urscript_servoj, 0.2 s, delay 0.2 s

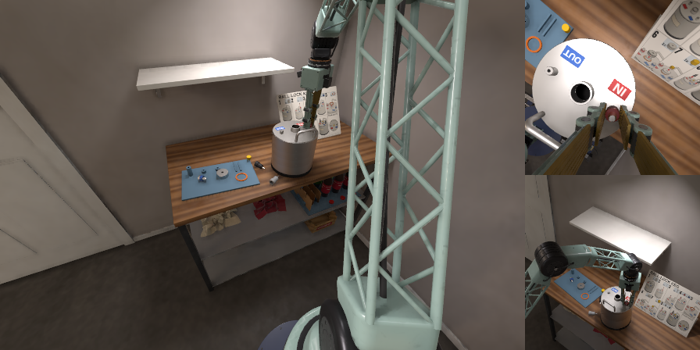R joints 28 33 87 0 60 127, 757 -378 234, 0 0 -100, 42 -91 0, 27. Torso joints 20. Camera 57 176 658, 69 -31 -66, -41 -91 0
servoj([0.4811, 0.5742, 1.5222, 0.0039, 1.0477, 2.2242])
rq_move(216)
set_torso([0.020])

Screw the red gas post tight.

servoj([0.4818, 0.5717, 1.5246, 0.0058, 1.0473, 2.2236])
rq_move(197)
